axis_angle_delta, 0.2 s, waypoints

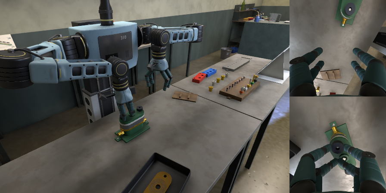R 330 -129 117, 3 10 -99, -92 40 1, 22, tips 19 -19 130, 19 19 131, -19 6 127, -19 -5 127. L 329 72 190, 0 0 -100, -97 -25 0, 69, tips 18 43 131, 19 -42 131, -19 -43 131, -19 42 131. Base. Camera 834 -503 554, -63 60 -49, 70 72 -2

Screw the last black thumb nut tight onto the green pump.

right position: 0.7 -0.7 0.1; rotation: -0.01 -0.01 -1.00 36.5; gripper: 0.7; thumb: 0.0 2.1 -0.9; index: 0.0 -3.3 -1.8; middle: 0.0 -1.9 -1.2; ring: 0.0 1.9 -1.2
left position: 0.0 0.0 0.1; gripper: 6.9; thumb: 0.0 0.0 0.0; index: 0.0 0.0 0.0; middle: 0.0 -0.1 0.0; ring: 0.0 0.0 0.0
